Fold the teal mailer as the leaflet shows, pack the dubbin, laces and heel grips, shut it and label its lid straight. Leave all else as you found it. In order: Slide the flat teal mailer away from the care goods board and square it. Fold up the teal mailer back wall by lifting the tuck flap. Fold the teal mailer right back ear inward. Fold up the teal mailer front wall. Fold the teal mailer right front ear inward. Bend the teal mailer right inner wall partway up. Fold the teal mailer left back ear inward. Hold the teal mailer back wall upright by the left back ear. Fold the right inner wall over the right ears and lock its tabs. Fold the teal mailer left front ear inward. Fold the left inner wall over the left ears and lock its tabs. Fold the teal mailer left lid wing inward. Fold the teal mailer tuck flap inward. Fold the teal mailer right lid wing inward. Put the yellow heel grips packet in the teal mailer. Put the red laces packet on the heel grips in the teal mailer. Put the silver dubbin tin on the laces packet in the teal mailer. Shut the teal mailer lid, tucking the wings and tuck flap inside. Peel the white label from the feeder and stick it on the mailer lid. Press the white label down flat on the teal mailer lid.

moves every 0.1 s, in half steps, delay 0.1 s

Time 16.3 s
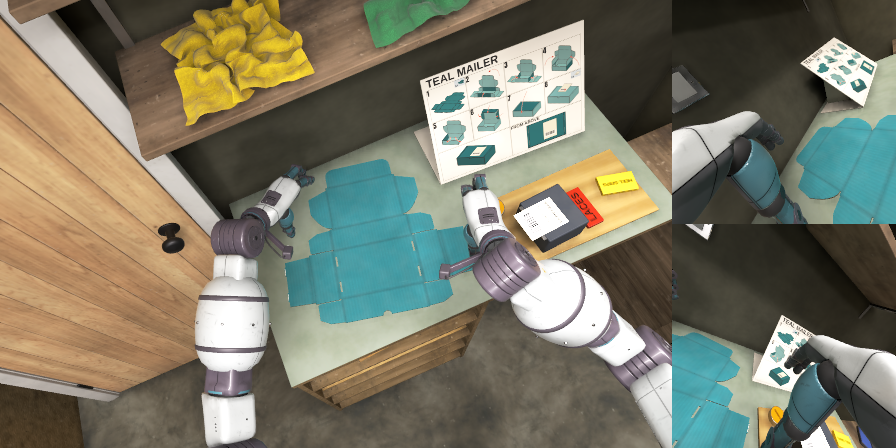C564 R533749365501595530501470595115t522490653i530625655m506626654e615779291 L437765384511595529467531411115t522510653i530375655m506374654e415746236

R474544563t500511500i500489500m500489500 L497540487t500489500i500510500m500511500
R475546561t500511500i500490500m500489500e495500502 L500540487t500490500i500510500m500511500
R475546561t500511500i500490500m500489500 L499538488t499489500i500510500m500511500
R477548562t500511500i500490500m500489500 L499542488t499489500i500511500m500511500
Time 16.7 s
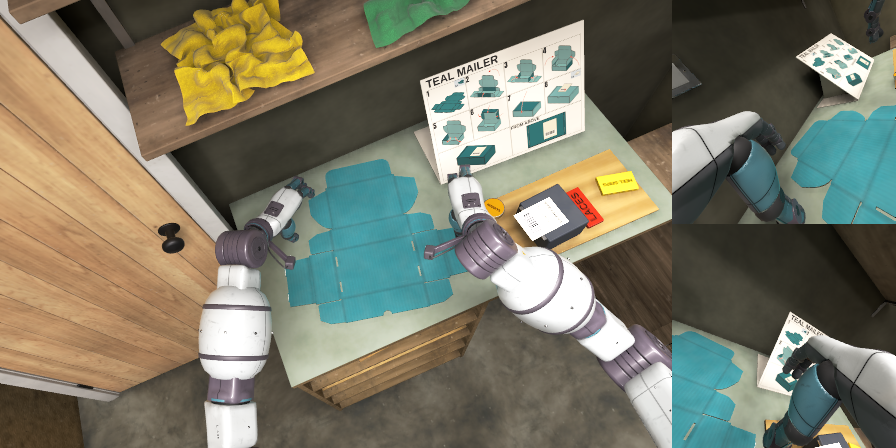C564 R528759379501595530501470595084t522506653i530610655m506610654e613779292 L436774382511595529467531411084t521494653i530390655m506390654e415749233

R476552560t500511500i500489500m500489500 L498542490t500489500i500511500m500511500
R475556557504498502500t500511500i500490500m500489500 L497540489t500489500i500510500m500511500
R478562552t499500500i500501500m500499500 L497540487t501500500i500499500m500501500
R481568546t500507500i500496500m500498500e494504495 L497536489t500493500i500504500m500502500
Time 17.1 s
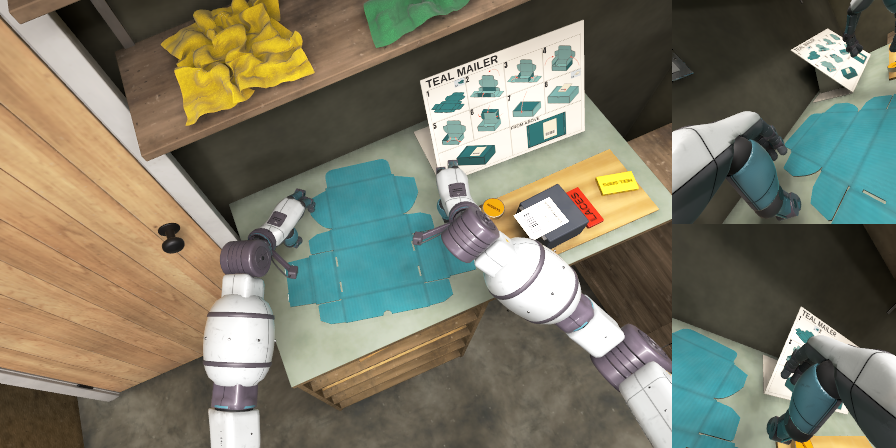C564 R523769389500595531500469595064t522516653i530601655m506600655e610779291 L436782380511595529467531411064t521485653i530400655m506400654e415753230

R485574533t500499500i500498500m500498500e498508490 L498532490t500501500i500502500m500502500
R489578521t500503500i500496500m500495500 L497528492t500497500i500504500m500505500
R495576509t500501500m500499500 L497526492t500498500i500502500m500501500
R499562502t501512499i500492499m500497499 L498524495t501487499i500508499m500503499
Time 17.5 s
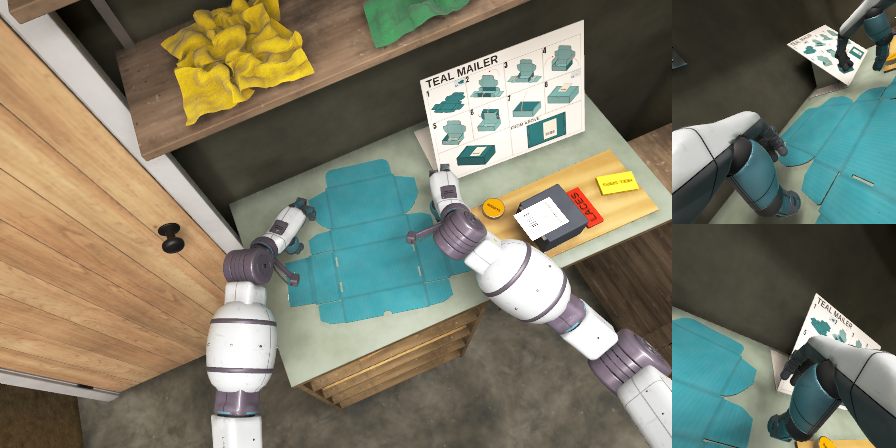C564 R521785394500595531500469595061t521517653i530599655m506598655e609782288 L435788378511595529467531411061t521483653i530402655m506402654e416755228

R500542500t500501500i500498500m500499500 L499524497t500499500i500502500m500501500
R499530497t500501500i500499500 L502524501t500501500i500501500m500501500
R500524500m500499500 L500522500t499504500i500498500m500501500
R500522500t500499500m500499500 L500522500m500501500
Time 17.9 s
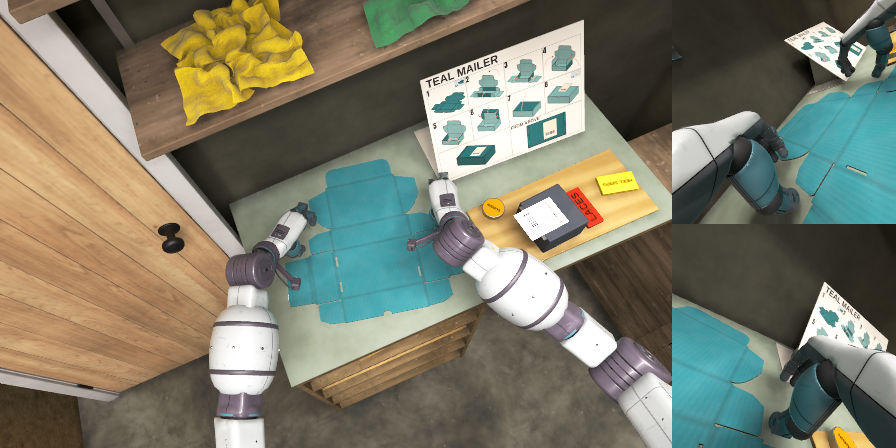C564 R521792394500595531500469595055t522521653i530596655m506597654e610784285 L435793378511595529467531411056t521480653i530405655m506404654e417757227

R500514500 L498514499
hold
L499510502
Rt500496501 Lt500501501
R499510502 L502510501
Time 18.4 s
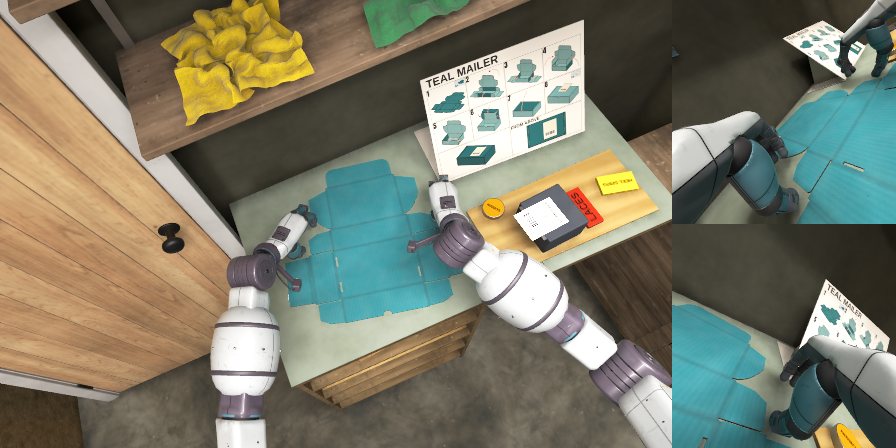C564 R521792394500595531500469595052t521523653i530596655m506596654e610785285 L435793377511595529467530411054t521479653i530405654m506404654e417757227

R495508493t500495501 L507508495t500502501e493502487
R489506481e503506495 L512506486503500499500e489504478
R483504471t500492501 L508506475
R482504466t501490501 L500506466t504505500
